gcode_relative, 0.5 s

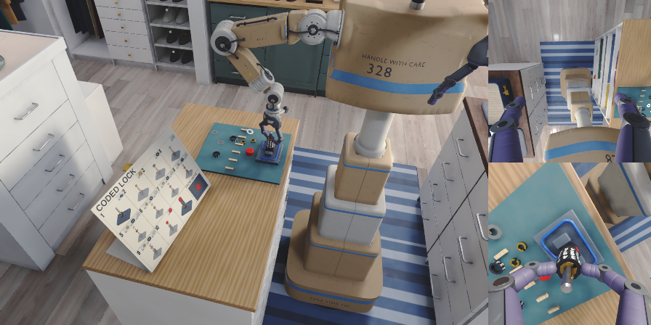R 12 -398 92, -2 -1 -100, 62 79 -3, 30, tips 0 -25 130, 0 22 130. L 396 82 616, 1 0 -100, 0 -100 0, 126, tips 0 75 146, 0 -74 147. Base. Camera 1119 -258 1062, -69 -16 -70, -22 98 -1

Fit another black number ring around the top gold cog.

T1 G91 G1 X0.1 Y-0.8 Z10.5 A0.0 B0.0 C0.0 S38.7
T1 M100 (thumb) 0.0 -5.7 0.3
T1 M100 (index) 0.0 6.6 0.5
